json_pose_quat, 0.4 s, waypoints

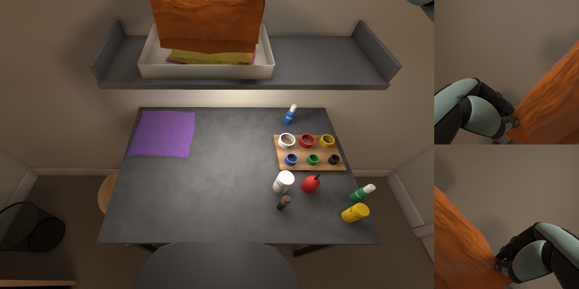R 587 -70 534, 34 -1 -94, 94 -4 34, 0, tips 13 37 103, 18 45 105, 4 46 104. L 596 121 533, 34 -2 -94, -94 4 -34, 0, tips 14 -36 103, 17 -46 105, 4 -47 105. Base. Head 0 52. Camera 100 0 691, 57 0 -82, 0 -100 0
{"right": {"position": [0.587, -0.070, 0.534], "rotation": [0.124, 0.711, 0.682, 0.121], "gripper": 0.000, "thumb": [0.013, 0.037, 0.103], "index": [0.018, 0.045, 0.105], "middle": [0.004, 0.046, 0.104]}, "left": {"position": [0.596, 0.121, 0.533], "rotation": [0.119, -0.681, 0.711, -0.125], "gripper": 0.000, "thumb": [0.014, -0.036, 0.103], "index": [0.017, -0.046, 0.105], "middle": [0.004, -0.047, 0.105]}, "base": [0.000, 0.000, 0.000], "head": [0.000, 0.902]}

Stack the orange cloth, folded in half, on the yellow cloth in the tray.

{"right": {"position": [0.649, -0.071, 0.467], "rotation": [0.116, 0.719, 0.676, 0.114], "thumb": [0.017, 0.062, 0.089], "index": [0.016, 0.024, 0.094], "middle": [0.004, 0.040, 0.100]}, "left": {"position": [0.662, 0.121, 0.467], "rotation": [0.109, -0.676, 0.719, -0.119], "thumb": [0.016, -0.061, 0.090], "index": [0.016, -0.026, 0.095], "middle": [0.004, -0.039, 0.100]}}
